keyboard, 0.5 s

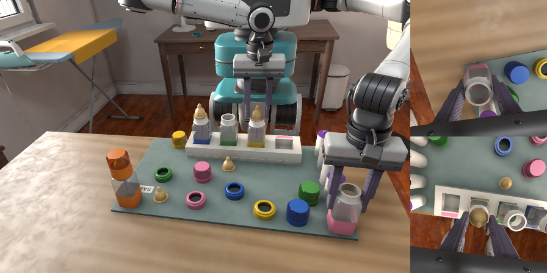R 121 402 708, 0 100 0, -98 0 20, 42. L 269 475 417, 0 100 0, -97 0 25, 51. Base. Camera 558, -4 56 83, 100 7 0

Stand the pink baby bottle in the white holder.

R> a18 r32 s37 z6 L> r7 x10
